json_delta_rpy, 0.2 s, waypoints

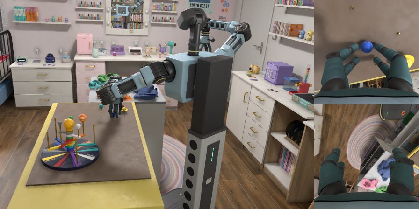R 354 -442 371, 0 0 -100, 0 100 0, 112, tips 19 -66 131, 19 66 131, -19 66 131, -19 -66 131. L 439 244 32, 0 0 -100, 62 -78 0, 34, tips 18 25 131, 19 -25 131, -19 -25 131, -19 25 131. Base. Camera -1008 1180 766, 70 -62 -36, -65 -76 5

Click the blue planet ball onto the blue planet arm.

{"right": {"position": {"x": 0.3, "y": 0.1, "z": -0.2}, "rotation": {"roll": 0.1, "pitch": 0.1, "yaw": 0.0}, "index": {"index_x": 0.0, "index_y": -0.1, "index_z": 0.0}, "middle": {"middle_x": 0.0, "middle_y": -0.1, "middle_z": 0.0}}, "left": {"position": {"x": -0.4, "y": 0.0, "z": -0.2}, "rotation": {"roll": 0.1, "pitch": 0.0, "yaw": 0.9}, "grip": 0.06, "thumb": {"thumb_x": 0.0, "thumb_y": -13.2, "thumb_z": 0.0}, "index": {"index_x": 0.0, "index_y": 12.0, "index_z": 0.0}, "middle": {"middle_x": 0.0, "middle_y": 12.0, "middle_z": 0.0}, "ring": {"ring_x": 0.0, "ring_y": -12.0, "ring_z": 0.0}}, "base": {"forward": 0.4, "left": -0.2, "turn_left": 0.0}}
